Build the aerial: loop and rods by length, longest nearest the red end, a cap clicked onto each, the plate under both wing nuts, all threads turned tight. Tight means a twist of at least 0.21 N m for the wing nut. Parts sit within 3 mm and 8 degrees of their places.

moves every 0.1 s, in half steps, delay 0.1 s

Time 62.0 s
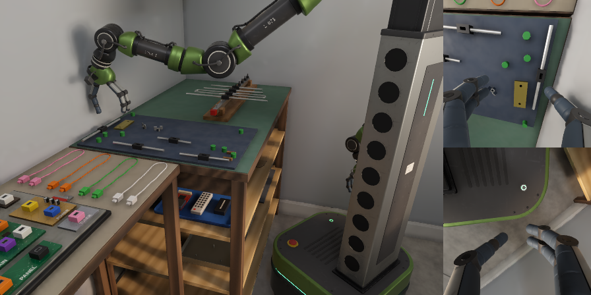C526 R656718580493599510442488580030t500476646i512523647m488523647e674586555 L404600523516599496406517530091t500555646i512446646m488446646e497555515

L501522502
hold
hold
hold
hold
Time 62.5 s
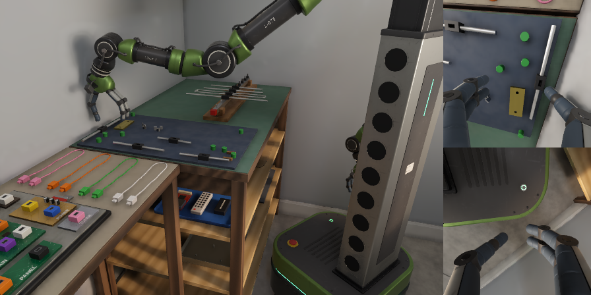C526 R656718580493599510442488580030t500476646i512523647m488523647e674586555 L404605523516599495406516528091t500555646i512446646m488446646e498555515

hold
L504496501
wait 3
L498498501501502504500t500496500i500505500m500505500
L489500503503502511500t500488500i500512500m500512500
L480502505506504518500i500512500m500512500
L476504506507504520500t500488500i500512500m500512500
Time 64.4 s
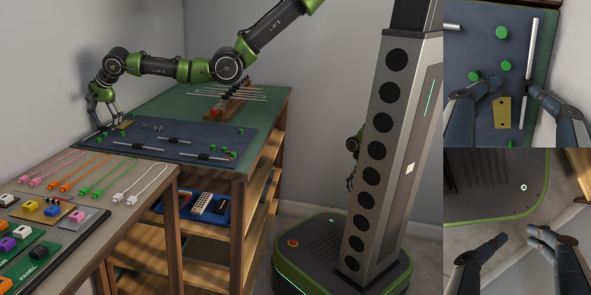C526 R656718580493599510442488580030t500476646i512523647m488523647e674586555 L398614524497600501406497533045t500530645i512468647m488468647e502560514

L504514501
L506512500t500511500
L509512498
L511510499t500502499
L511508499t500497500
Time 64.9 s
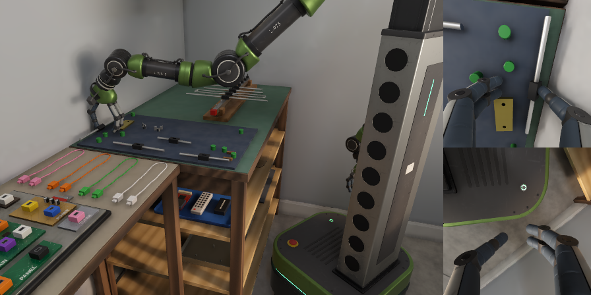C526 R656718580493599510442488580030t500476646i512523647m488523647e674586555 L399615524497600501406496533060t500545646i512467647m488467647e504562514

L511506499t500493500
L511502499t500490500
L509500498t500488500
L509500498t500487499
L508500500t500489499
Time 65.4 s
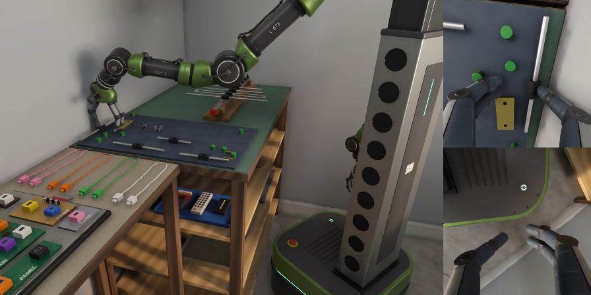C526 R656718580493599510442488580030t500476646i512523647m488523647e674586555 L400614524498600500405498533055t500540646i512467647m488467647e504563514

L506500500t500492499
L506500500t500493500
L506498500
L507494498
L506492500t500498500
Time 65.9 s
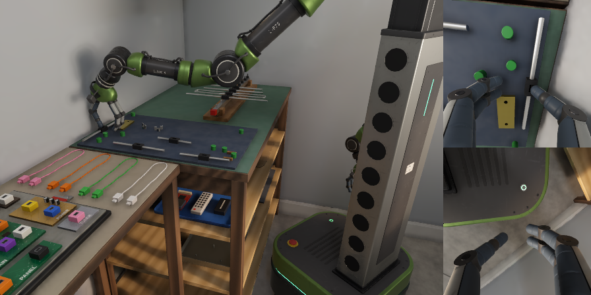C526 R656718580493599510442488580030t500476646i512523647m488523647e674586555 L400613524499600500405499533046t500531645i512467647m488467647e504562514

L504488499t500500501
L502484501t500502501
L502482501t500504500
L502482499
L502482499t500495500i500504500m500505500
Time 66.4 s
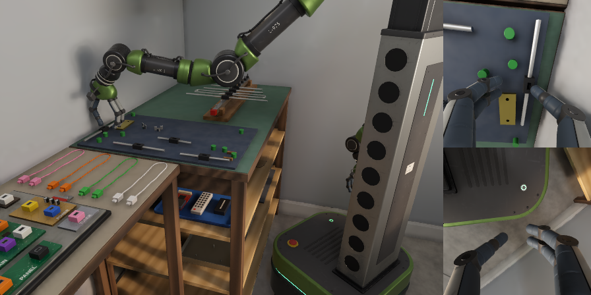C526 R656718580493599510442488580030t500476646i512523647m488523647e674586555 L401611524500600500405500533048t500532646i512467647m488467647e504562514

L502482499t500488500i500512500m500512500
L500482500t500492500i500509500m500509500
L500482500t500497499i500504499m500504499
L500480500t500497500i500503500m500503500
L502482501t500497500i500502500m500503500
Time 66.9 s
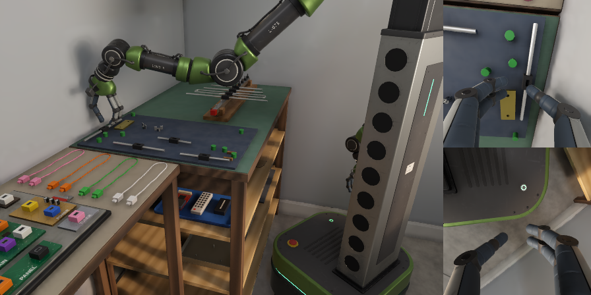C526 R656718580493599510442488580030t500476646i512523647m488523647e674586555 L400607524500600500405500533030t500524645i512476646m488477646e503561514

L499484502t500493499i500505499m500505499
L497490503t500499500i500501500m500501500
L495494503t500496499i500504499m500504499
L495498503t500502501i500500501m500500501
L496500501
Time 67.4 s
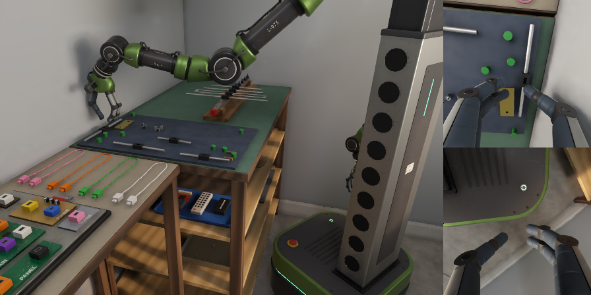C526 R656718580493599510442488580030t500476646i512523647m488523647e674586555 L399605524500600500405500533021t500518645i512480646m488481646e502560514

L500502500
L502504501
L502504501
L502504501
hold
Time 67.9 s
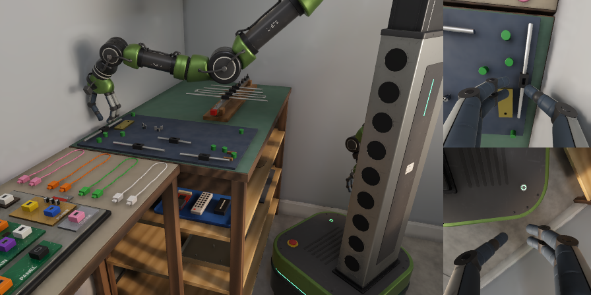C526 R656718580493599510442488580030t500476646i512523647m488523647e674586555 L399607524500600500405500533024t500521646i512479647m488480647e501560514

L502500499
hold
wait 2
L504486501
L504470499
L513448499
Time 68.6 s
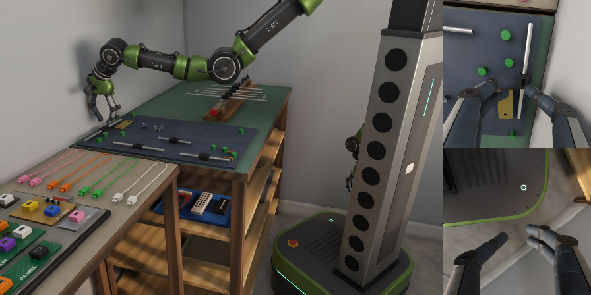C526 R656718580493599510442488580030t500476646i512523647m488523647e674586555 L399607524500600500405500533024t500521646i512479647m488480647e501560514

L528434497t500504500i500497500m500497500
L563438496t500510500i500491500m500490500
L597452494
L626474492
L637488490
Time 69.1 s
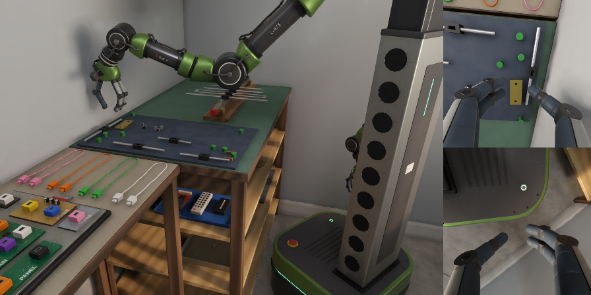C526 R656718580493599510442488580030t500476646i512523647m488523647e674586555 L408595524499600500405499533038t500528646i512473647m488473647e507565514

L633498491t500501500
L607500493
L526500496
L440500501
L379500505
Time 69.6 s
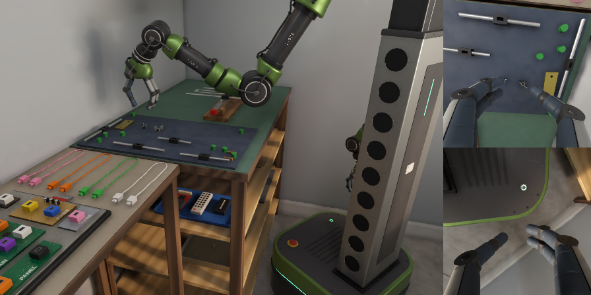C526 R656718580493599510442488580030t500476646i512523647m488523647e674586555 L432594522499600500405499533043t500531646i512471647m488470647e525578513

L364504506
L376522507
L400540505
L437556502501500502500
L469560500
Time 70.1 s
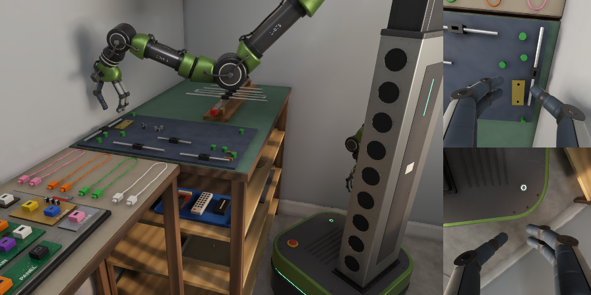C526 R656718580493599510442488580030t500476646i512523647m488523647e674586555 L405597524501600500405501533043t500531646i512471647m488470647e504563514

L492550500
L500534500
hold
hold
hold
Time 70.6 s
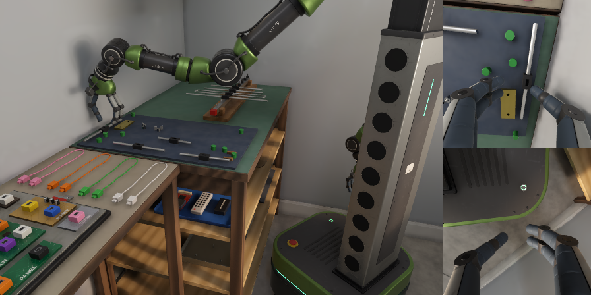C526 R656718580493599510442488580030t500476646i512523647m488523647e674586555 L400607524500600500405500533043t500531646i512471647m488470647e503561514

hold
L504500499496502493500t500508500i500492500m500493500
L507502498494502484500t500516500i500484500m500484500
L507504498492500477500t500517500i500483500m500483500
L507506498492500477500m500488499
L506512500494500484500
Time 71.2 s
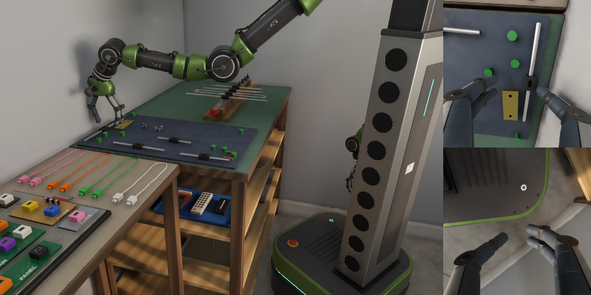C526 R656718580493599510442488580030t500476646i512523647m488523647e674586555 L401608523508600497406508533069t500544646i512458647m488457647e499558514

L506518500
L504520501
L502518499
L502514501
L502510499
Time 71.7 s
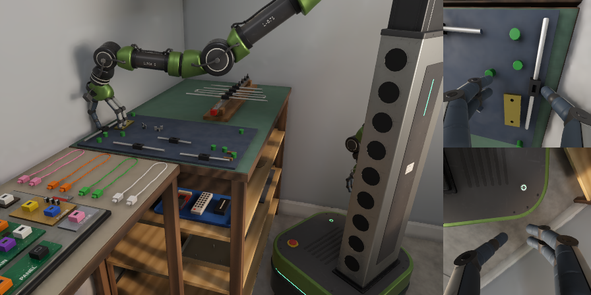C526 R656718580493599510442488580030t500476646i512523647m488523647e674586555 L402613523515599495407516533080t500549646i512453647m488452646e496554515

L504504499
L507500498
L509498496
L514498495
L514498495
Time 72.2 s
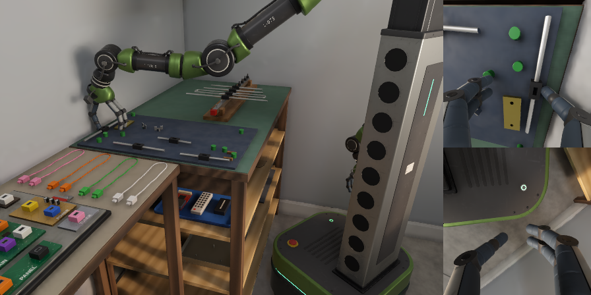C526 R656718580493599510442488580030t500476646i512523647m488523647e674586555 L402614523515599495407516533080t500549646i512452647m488452646e497555515

L514498495
L514498495t500498500
L516498496
L513498497
L511496497
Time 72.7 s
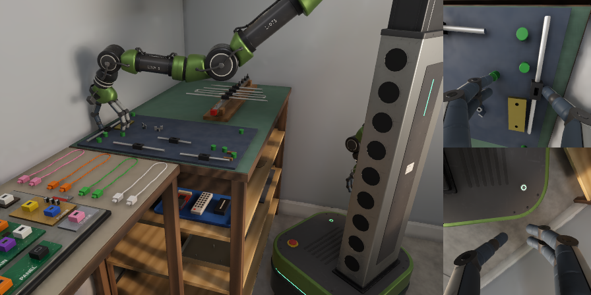C526 R656718580493599510442488580030t500476646i512523647m488523647e674586555 L405614522515599495407516533081t500550646i512452647m488452646e500558515

L507494498
L502490499
L502484501
L502476501
L502468501499500502500
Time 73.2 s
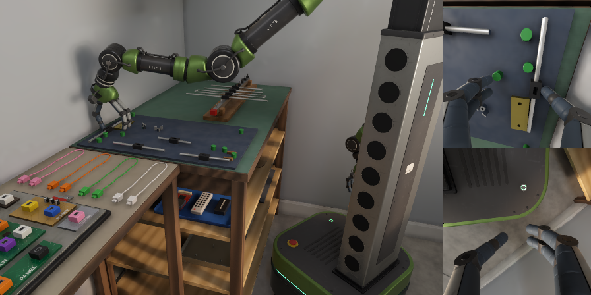C526 R656718580493599510442488580030t500476646i512523647m488523647e674586555 L406613522515599495407516533080t500549646i512452647m488452646e500559514

L498464501501500504500t500496500i500503500m500504500
L491464504505500512500t500488500i500511500m500512500
L484470506507500520500m500512500
L481482508508500523500t500488500i500511500m500512500
L481494508508500519500t500488500i500512500m500512500
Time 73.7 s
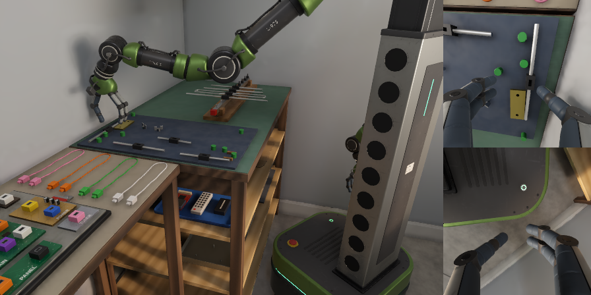C526 R656718580493599510442488580030t500476646i512523647m488523647e674586555 L404606522509600497406509533062t500540646i512460647m488461646e501560514

L486504505505500512500t500488500i500512500m500512500
L493510502t500488500i500513500m500512500
L500508500499500502500t500497499i500503499m500502500
Lt500493498i500505498m500504499
Lt500499500i500502500m500501500
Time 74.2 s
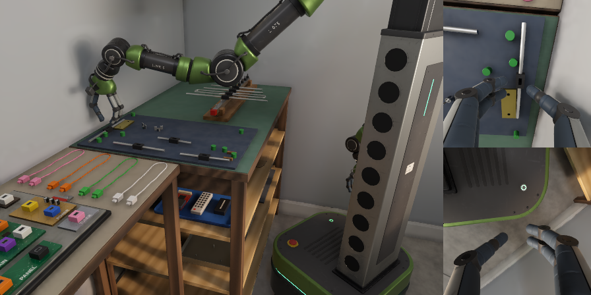C526 R656718580493599510442488580030t500476646i512523647m488523647e674586555 L401607524500600500406500533031t500524646i512476647m488476647e503562514

Lt500495499i500505499m500504499
Lt500493498i500506499m500506499
Lt500500501i500500501m500500501
L500500500500498500500t500498500i500502500m500502500
L496502501500496500500t500503502i500499501m500500501
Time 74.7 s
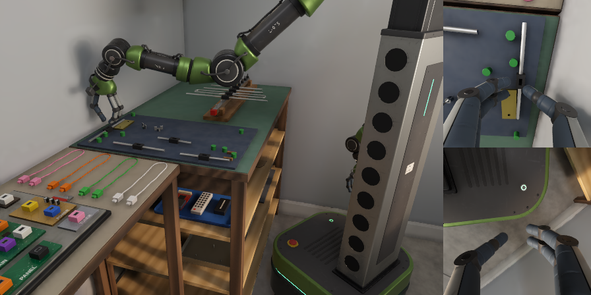C526 R656718580493599510442488580030t500476646i512523647m488523647e674586555 L401607524500600500406500533020t500518644i512481646m488480646e503562514

L493506502500496500500
L495512503502496501500
L497522503502496501500t500501500
L499528502
L502528501
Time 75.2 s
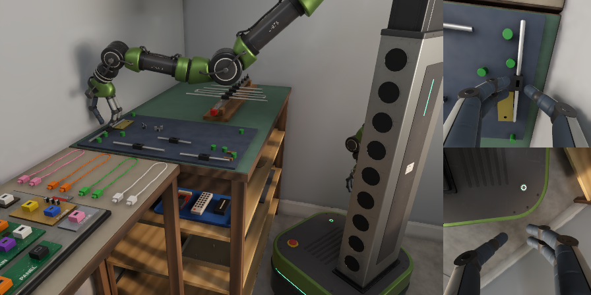C526 R656718580493599510442488580030t500476646i512523647m488523647e674586555 L399610524500600500405500530024t500521646i512480647m488480647e502561514

L502522499
L504516499
L502510499
hold
hold
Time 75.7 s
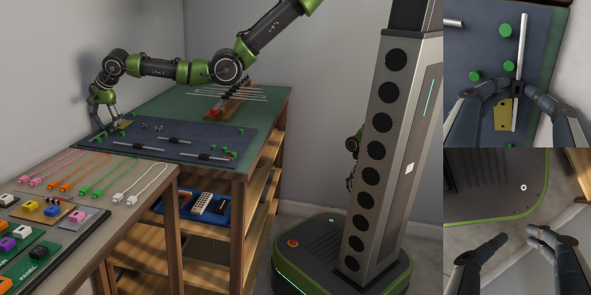C526 R656718580493599510442488580030t500476646i512523647m488523647e674586555 L399615524500600500405500530024t500521646i512480647m488480647e502561514

hold
Lt500495500i500505500m500505500
hold
Lt500495500i500505500m500506500
Lt500495500i500505500m500506500
Lt500498499i500502499m500502499
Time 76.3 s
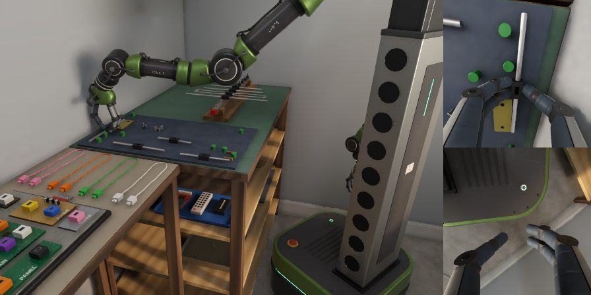C526 R656718580493599510442488580030t500476646i512523647m488523647e674586555 L399616524500600500405500530016t500517646i512484647m488484647e502561514

Lt500494497i500504498m500504498
Lt500490496i500507497m500507497
L502498501t500489496i500508497m500508497
Lm500509497
Li500509497
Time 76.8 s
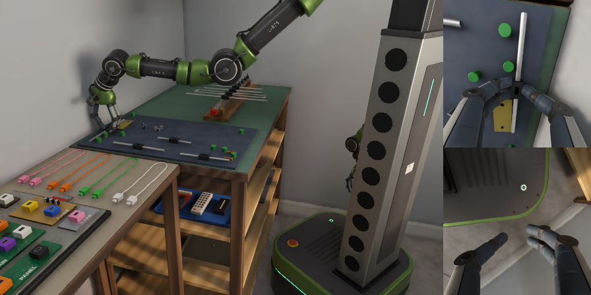C526 R656718580493599510442488580030t500476646i512523647m488523647e674586555 L399616524500600500405500530013t500515645i512484647m488485647e502561514

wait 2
L502488501
L504478501
L504456501500502500500
L506438500500506500500
L520414503500510500500
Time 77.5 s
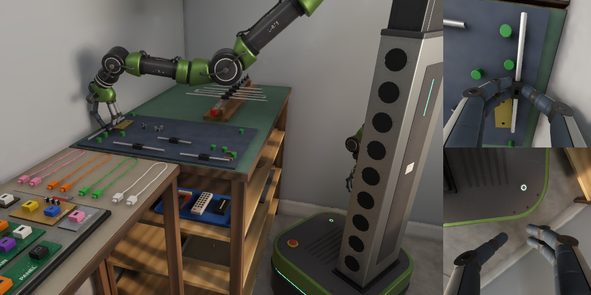C526 R656718580493599510442488580030t500476646i512523647m488523647e674586555 L399612524500600500405500530013t500515645i512485647m488485647e502561514

L541402511500516500500
L577416522500522500500
L609442533498526499500
L634470539499530498500
L642486541501532498500
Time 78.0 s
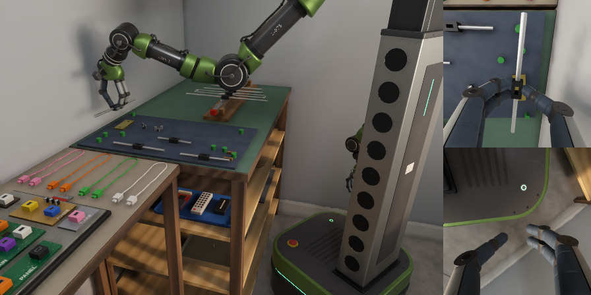C526 R656718580493599510442488580030t500476646i512523647m488523647e674586555 L411595528499600500409499542013t500515645i512485647m488485647e509567515

L647496541501534498500
L647500541501534498500
L647502541501536498500
L645500544501538498500
L644500548501540498500
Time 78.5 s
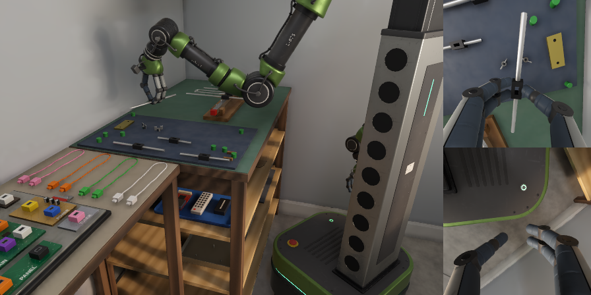C526 R656718580493599510442488580030t500476646i512523647m488523647e674586555 L442593537499600500423499564013t500515645i512485647m488485647e531581516

L642500552499540498500
L638500557499540498500
L636500567501540498500
L629500575501540498500
L625502584501542498500
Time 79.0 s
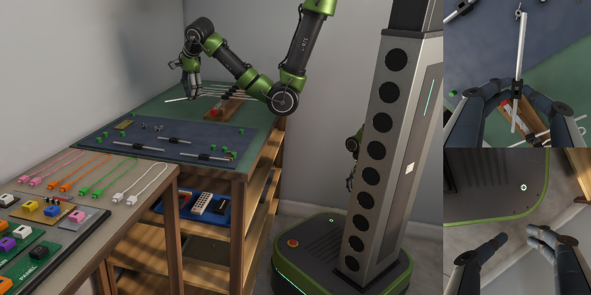C526 R656718580493599510442488580030t500476646i512523647m488523647e674586555 L474593550499600499447500585013t500515645i512485647m488485647e551587516

L616502595501542498500
L607502603501540496500
L596500614501540496500
L586500622501540498500
L573500631502540499500
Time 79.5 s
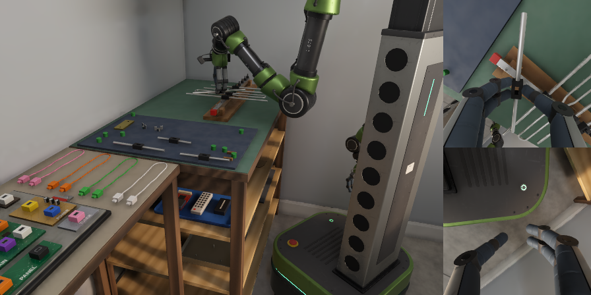C526 R656718580493599510442488580030t500476646i512523647m488523647e674586555 L499593571500600499476501597013t500515645i512485647m488485647e561589516

L561500636502538499500
L550502641502536499500
L542502646502534499500
L538500648502534499500
L536500646502532499500
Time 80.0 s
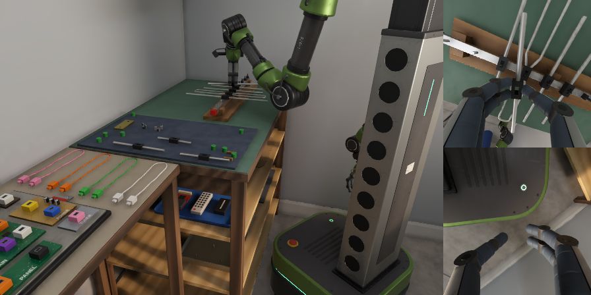C526 R656718580493599510442488580030t500476646i512523647m488523647e674586555 L512594602500600499505501600013t500515645i512485647m488485647e555586529

L534498645502530499500
L534500639502526499500
L530500624502522501500
L525504602502516501500
L516512566502512501500
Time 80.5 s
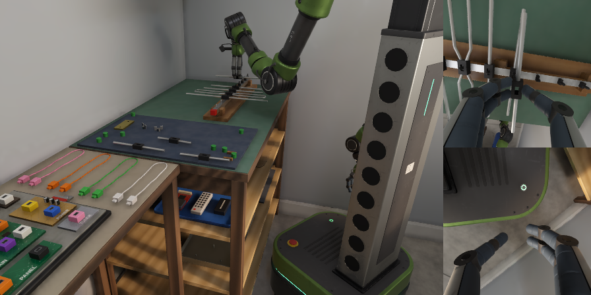C526 R656718580493599510442488580030t500476646i512523647m488523647e674586555 L519594633500600499527501596013t500515645i512485647m488485647e550579549

L508522533
L504522509
L502518501
hold
hold
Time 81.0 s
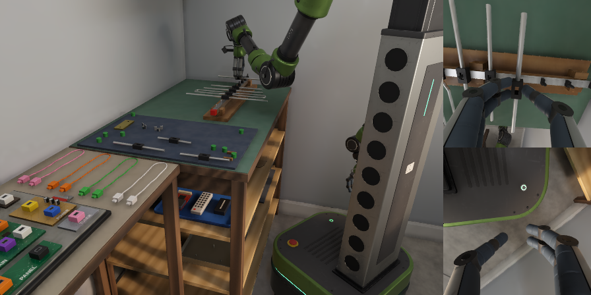C526 R656718580493599510442488580030t500476646i512523647m488523647e674586555 L521598642500600499532500595013t500515645i512485647m488485647e549576554

hold
hold
hold
L499500498
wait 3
L499502498498500499500
L496508499496500499500
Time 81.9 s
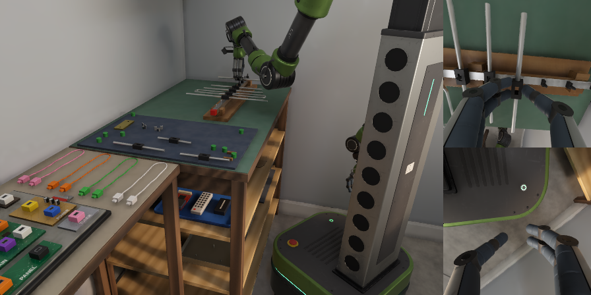C526 R656718580493599510442488580030t500476646i512523647m488523647e674586555 L521599642500600500532500595013t500515645i512485647m488485647e549576553

L496514499
L498516499
L501518498
L501520498
L501518498
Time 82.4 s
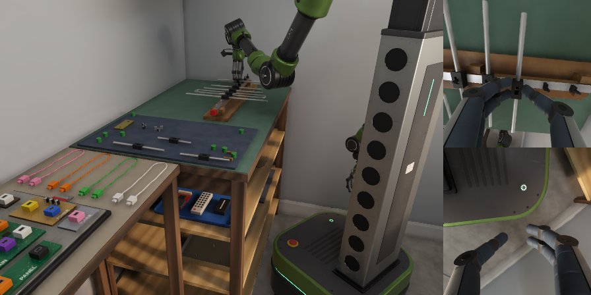C526 R656718580493599510442488580030t500476646i512523647m488523647e674586555 L520602642501600498532502595013t500515645i512485646m488485647e549576554

L501516498
L501512498
L501508498
hold
hold
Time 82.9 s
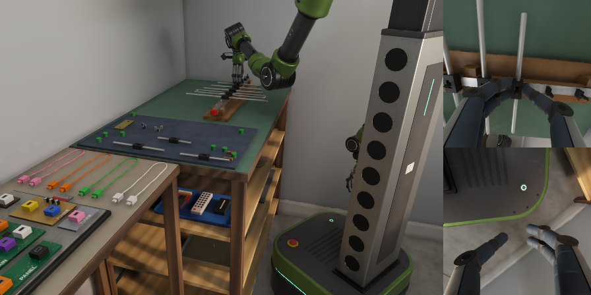C526 R656718580493599510442488580030t500476646i512523647m488523647e674586555 L520605642501600498532502595013t500515645i512485646m488485647e550577553

hold
Lt500495498i500504498m500505498
Lt500499500i500501500m500501500
Lt500501500i500499500m500498500
Lt500503500i500497500m500497500
Lt500504500i500496500m500496500
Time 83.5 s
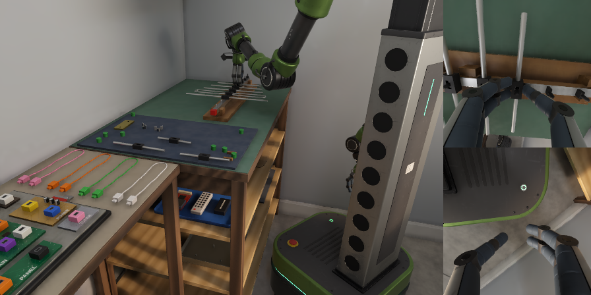C526 R656718580493599510442488580030t500476646i512523647m488523647e674586555 L520606642501600498532502595016t500517645i512483647m488483647e550577553

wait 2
Lt500501500
hold
L501498498
L501492498
L501482498
L501466498
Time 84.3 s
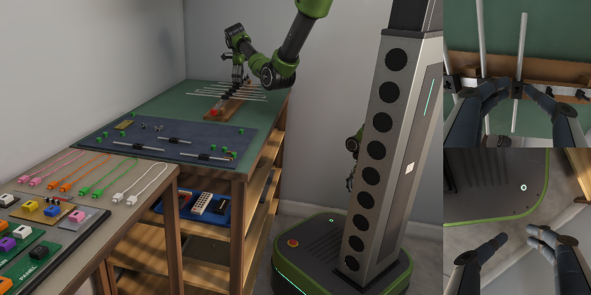C526 R656718580493599510442488580030t500476646i512523647m488523647e674586555 L520605642501600498532502595024t500521646i512480647m488480647e550577553

L501452498
L501446498502500501500
L501450498504500501500
L501464498
hold
